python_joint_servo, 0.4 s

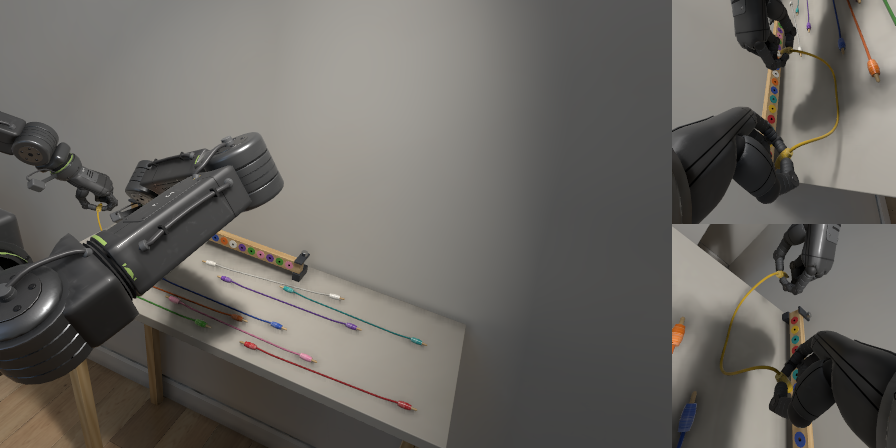R joints 109 16 -121 102 62 -39 44, 531 36 80, 24 -17 -96, 55 83 -1, 1, tips 14 29 90, 15 48 92, 5 38 53, -8 36 47, -18 35 43. L joints 115 56 -130 113 77 -32 4, 528 205 79, 20 16 -97, -58 81 1, 1, tips 14 -29 90, 15 -47 91, 5 -38 53, -9 -36 47, -18 -35 43. Torso joints 639. Base. Camera -138 -559 647, 84 23 -50, 35 -92 16
right.servo_j([1.907, 0.282, -2.110, 1.786, 1.076, -0.685, 0.760])
right.gripper.move(0.001)
right.move_thumb(0.014, 0.029, 0.090)
right.move_index(0.015, 0.048, 0.092)
right.move_middle(0.005, 0.038, 0.053)
right.move_ring(-0.008, 0.036, 0.047)
right.move_little(-0.018, 0.035, 0.043)
left.servo_j([2.009, 0.980, -2.264, 1.968, 1.352, -0.550, 0.066])
left.gripper.move(0.001)
left.move_thumb(0.014, -0.029, 0.090)
left.move_index(0.015, -0.047, 0.091)
left.move_middle(0.005, -0.038, 0.053)
left.move_ring(-0.009, -0.036, 0.047)
left.move_little(-0.018, -0.035, 0.043)
torso.move(0.639)
base.move(0.000, 0.000, 0.000)

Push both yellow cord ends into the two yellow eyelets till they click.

right.servo_j([1.611, 0.182, -1.892, 1.289, 1.707, -0.585, -0.468])
right.gripper.move(0.000)
right.move_thumb(0.015, 0.035, 0.087)
right.move_index(0.016, 0.040, 0.088)
right.move_middle(0.005, 0.038, 0.054)
right.move_little(-0.018, 0.035, 0.044)
left.servo_j([1.732, 0.940, -1.983, 1.603, 2.117, -0.721, -1.127])
left.gripper.move(0.000)
left.move_thumb(0.015, -0.035, 0.087)
left.move_index(0.016, -0.040, 0.087)
left.move_little(-0.018, -0.035, 0.044)
